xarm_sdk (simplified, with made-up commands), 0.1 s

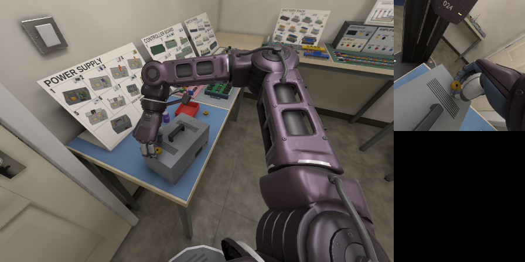R 408 -78 131, 0 0 -100, -66 75 0, 21, tips 11 22 105, 20 56 105, 5 55 105, -8 35 47, -18 35 43. Base. Head -31 46. Camera 122 -42 482, 60 -36 -72, -51 -86 0
arm.set_servo_cartesian([408.5, -78.4, 131.3, 179.9, -0.2, -139.0])
arm.set_gripper_position(219)
arm.move_thumb(11.4, 21.8, 105.0)
arm.move_index(19.9, 55.6, 105.4)
arm.move_middle(5.2, 54.9, 104.9)
arm.move_ring(-8.4, 34.8, 47.1)
arm.move_little(-18.3, 35.4, 43.1)
base.move(0.0, 0.0, 0.0)
head.move(-30.8, 45.7)

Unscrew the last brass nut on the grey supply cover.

arm.set_servo_cartesian([408.0, -80.2, 131.9, 180.2, 0.1, -168.5])
arm.set_gripper_position(274)
arm.move_thumb(11.6, 19.5, 104.9)
arm.move_index(19.7, 58.3, 105.4)
arm.move_middle(5.2, 57.9, 105.0)
arm.move_ring(-8.5, 34.7, 46.8)
arm.move_little(-18.0, 35.4, 43.2)
